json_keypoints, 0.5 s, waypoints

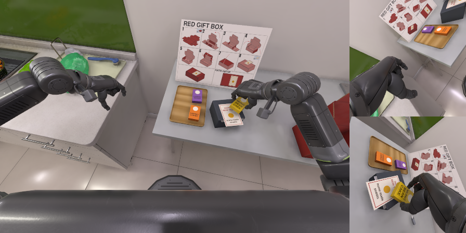R 422 -279 984, 17 -17 -97, 73 68 1, 28, tips 15 17 124, 16 76 125, 6 45 62, -10 42 56, -22 42 51. L 409 234 1014, 0 0 -100, -82 57 0, 47, tips 15 -5 125, 15 -89 125, 6 -44 74, -10 -40 66, -22 -39 59. Base. Head 0 58. Camera 60 0 1455, 53 0 -85, 0 -100 0
{"right": {"points": [401.5, -258.2, 1100.8, 404.5, -294.8, 984.0, 439.7, -262.2, 984.6], "thumb": [15.1, 17.3, 124.1], "index": [15.6, 75.7, 125.2], "middle": [6.1, 45.0, 62.3], "ring": [-9.9, 42.0, 56.3], "little": [-21.9, 41.9, 51.2]}, "left": {"points": [409.2, 234.5, 1134.4, 382.0, 253.6, 1014.4, 436.8, 215.3, 1014.5], "thumb": [15.0, -4.6, 124.7], "index": [15.0, -89.4, 125.3], "middle": [6.2, -43.7, 74.1], "ring": [-9.9, -40.0, 66.1], "little": [-21.7, -39.1, 59.4]}, "base": [0.0, 0.0, 0.000], "head": [0.000, 1.013]}

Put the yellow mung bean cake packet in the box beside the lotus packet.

{"right": {"points": [280.4, -409.5, 1101.1, 269.3, -441.2, 984.7, 301.8, -436.1, 984.8], "thumb": [16.1, 32.0, 121.4], "index": [17.0, 61.5, 122.6], "middle": [6.1, 45.0, 62.2], "ring": [-10.4, 41.4, 56.8], "little": [-21.4, 41.5, 51.1]}, "left": {"points": [408.5, 234.2, 1134.8, 381.3, 253.3, 1014.8, 436.0, 215.0, 1014.9], "thumb": [15.1, -5.5, 124.7], "index": [15.0, -89.6, 125.2], "middle": [6.2, -43.8, 73.9], "ring": [-10.0, -40.0, 66.3], "little": [-20.7, -38.6, 59.5]}, "base": [0.0, -0.1, 0.000]}
